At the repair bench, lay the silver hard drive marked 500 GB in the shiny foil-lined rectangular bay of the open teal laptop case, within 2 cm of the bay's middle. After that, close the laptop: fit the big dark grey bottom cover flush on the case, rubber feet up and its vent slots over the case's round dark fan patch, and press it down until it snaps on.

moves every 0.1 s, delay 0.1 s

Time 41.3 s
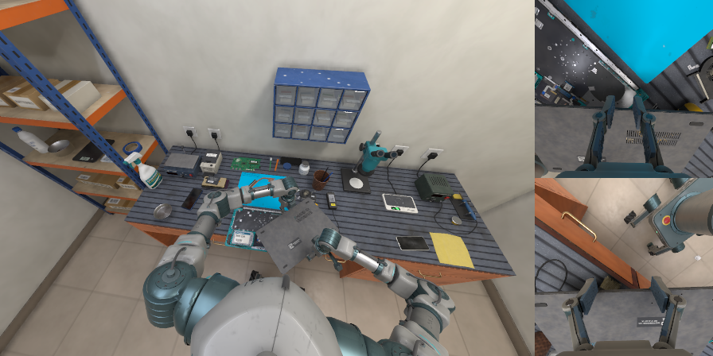C554 R556724305499600503415500448082e623667259 L526721362500600498585500552029e451658333

R446498507503514503500 L487502503497515498500
R446499508503514502500 L488502501497515498500
R447500509503514502500 L488502499497515498500
R448500510503514502500 L489503498496515498500
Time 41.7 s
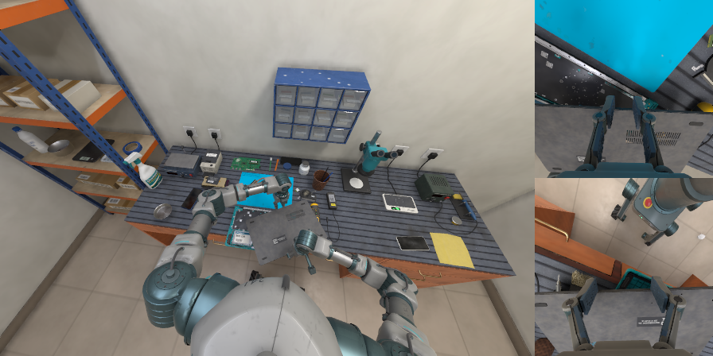C554 R534725305499600503405500468082e606677267 L518723367500600498595500531029e447656333

R449501511503515502500 L489505497496515499500
R449502512503515502500 L489507496497515499500
R450503514503514502500 L489508495497515499500
R452504514503514501500e455506513 L489509493496515499500
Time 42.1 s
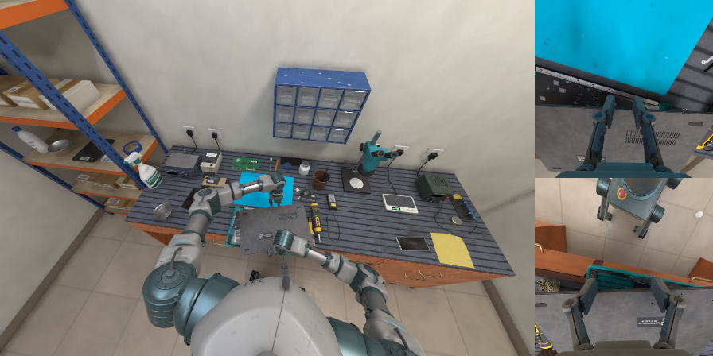C554 R513728306500600503400500491082e586684272 L512725370499600499600501508029e443656333

R456506515504513501500 L490511492496514500500
R462507515504511501500 L490512491496512500500
R472507513503508501500 L493512489496509500500
R482506512503505501500 L496512489497506500500
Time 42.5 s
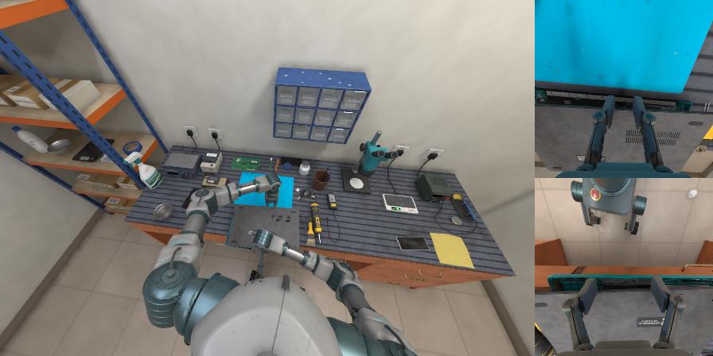C554 R497733308501600503401501510082e569687273 L508730371499600498599500489029e442656332

R492504511504502501500 L499509488
R499502509 L500506488
hold
L502502488
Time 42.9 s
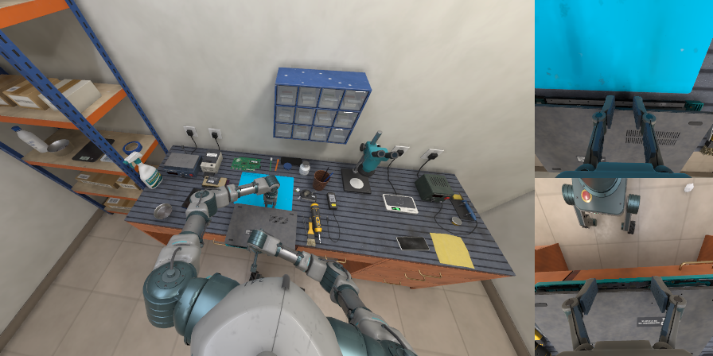C554 R494735308500600503401500513082e567687273 L507733371499600499599501486029e441657332

hold
hold
R503498509503499500500 L501502489
R503499508 L501504489496500501500
R503501507502499500500 L500507489
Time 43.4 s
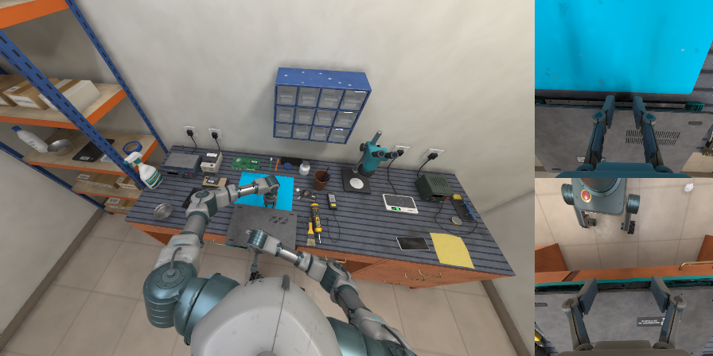C554 R494736308500600503401500514082e567687273 L507734371499600499599501486029e442658332

R504502507501499499500 L499508490
R504503507 L498508490496499501500
R504503507 L498508490496499501500
R504503507 L499507490
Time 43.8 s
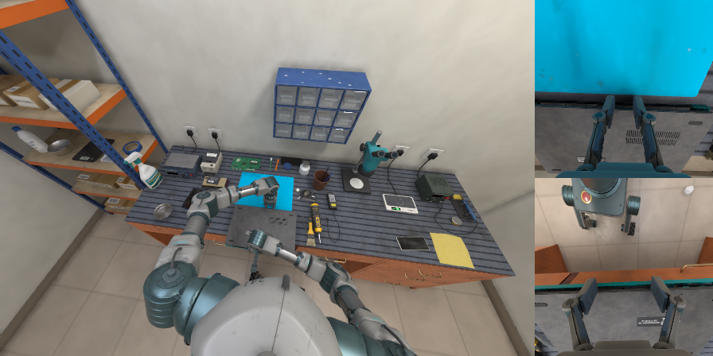C554 R494738308500600502401500513082e566688272 L507737371499600498599500486029e443659331

R504501508 L500505490
R504500508 L500503490
L500503490496500501500
R504498507
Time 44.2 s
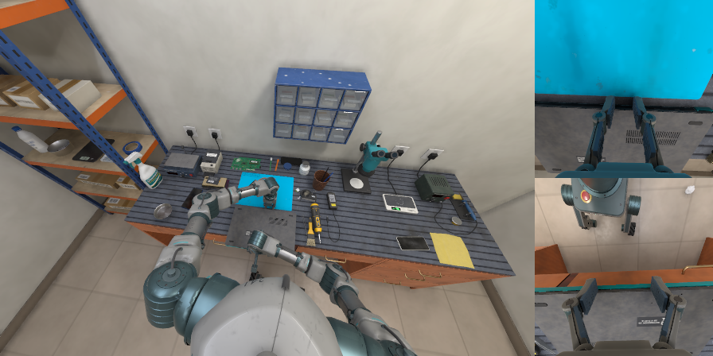C554 R494739308500600502401500513082e566688272 L507738371499600497599500487029e443660331

L500502490
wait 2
R504498506 L500502492
R503498504 L500502493
R503498501 L501501496
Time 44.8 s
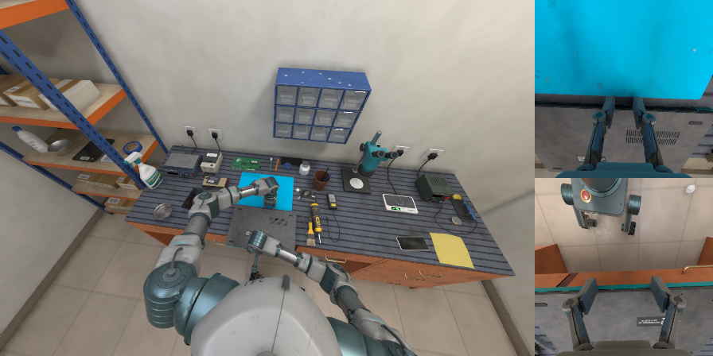C554 R494739308500600503401500513082e566688272 L507738371499600496599500487029e444660331

R502497499502501500500 L501500499498500500500
R502492497502501500500 L501495501
R502488498 L501489501500500500500
R502488508 L499487495
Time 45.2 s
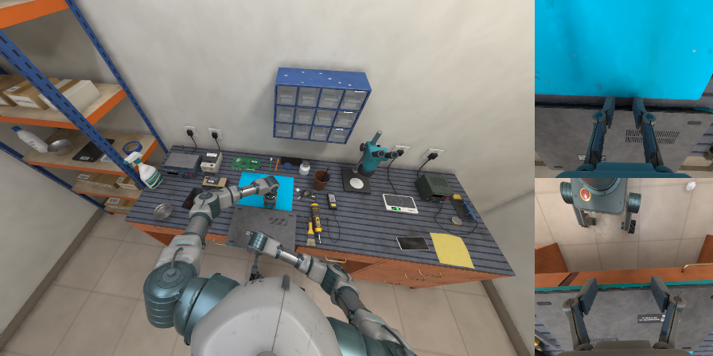C554 R495737308500600505401500513082e567688271 L507737372499600495599500487029e444659331

R504490520 L497490489
R506493531e497487518 L494494484e487497500
R507497538e496485520 L493497480
R507500537e494486517 L494499480
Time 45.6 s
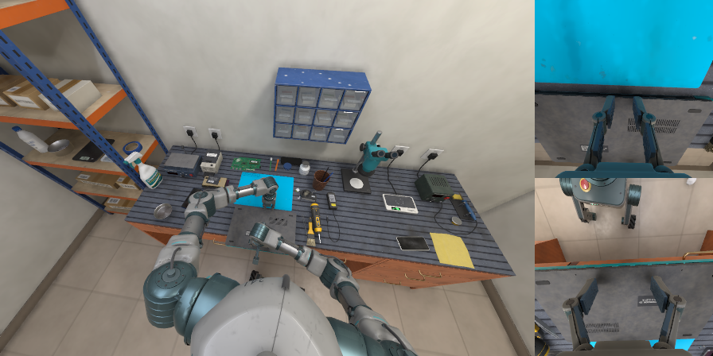C554 R496735320501600504401500513082e566683278 L505734366499600495599500487029e438658331

R507500532501500500500 L494501481
R505502520 L496503488
R502503509 L499504493
hold
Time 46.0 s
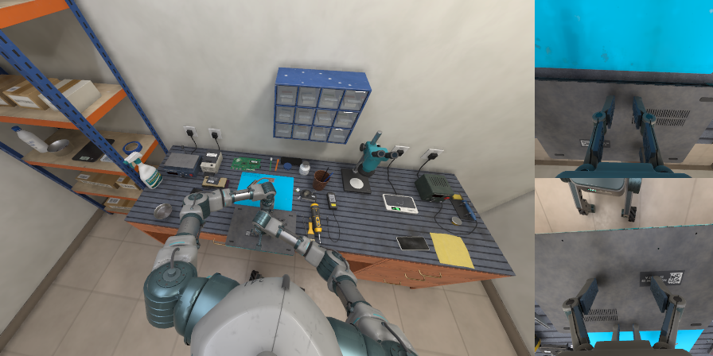C554 R498736330501600505401500513082e564680282 L503736360499600495599500487029e435659330

R501499500
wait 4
R501499498 L501499499
L502499499
hold
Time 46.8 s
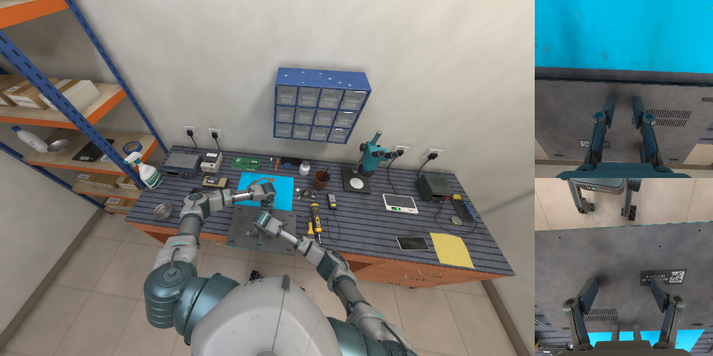C554 R498736330501600505401500513082e564680281 L503736360499600495599500487029e435659330

hold
hold
R501500499 L501500499
R501503499 L501503498
R501505499 L500505498
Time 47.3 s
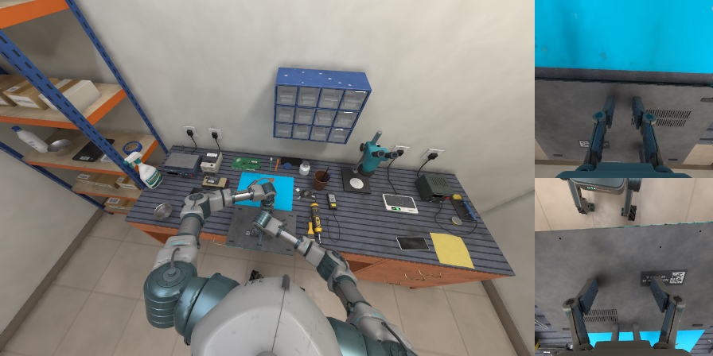C554 R498737330501600505401500513082e564680281 L504736360499600495599500486029e435659330

R501505499 L500507498
R501506500 L500508498
R501508500 L500509498
R501508500 L500510498
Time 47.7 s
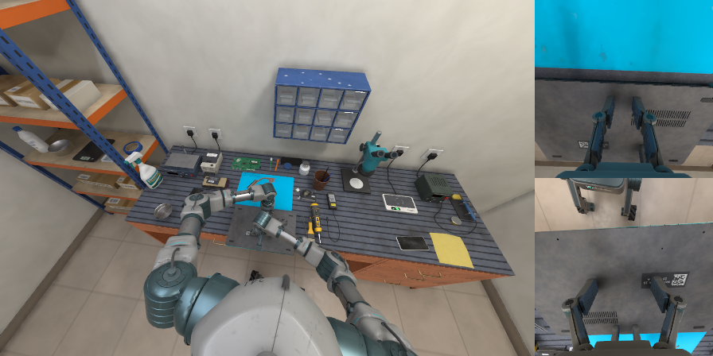C553 R498738332501600505401500513083e563681283 L504737361499600496599500486029e435660331

R502509500
R502509500500500500497
L500510498
hold
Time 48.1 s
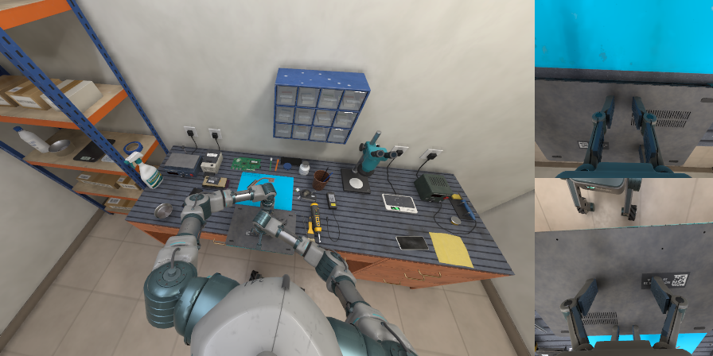C553 R498738332501600505401500513084e563680283 L503737362499600496599500486029e435660332

hold
hold
hold
R502506500 L500507498
R502502500 L500503498498500500503
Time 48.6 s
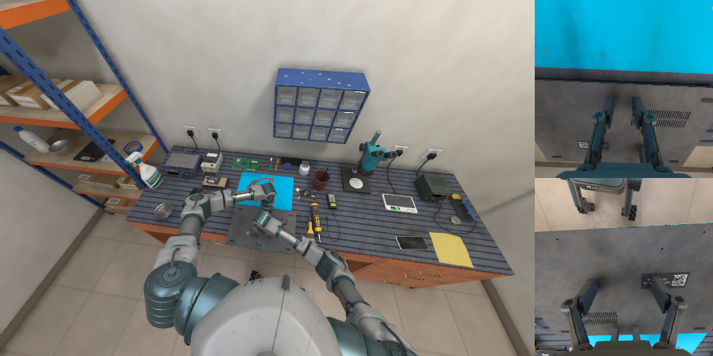C553 R498738332501600505401500513083e563680283 L503737362499600496599500486029e435660332

R503494499 L499495499
R505485498500500500503 L498485499499500500516
R509473495 L495472502
R514465492501500500508 L491464503500500500529
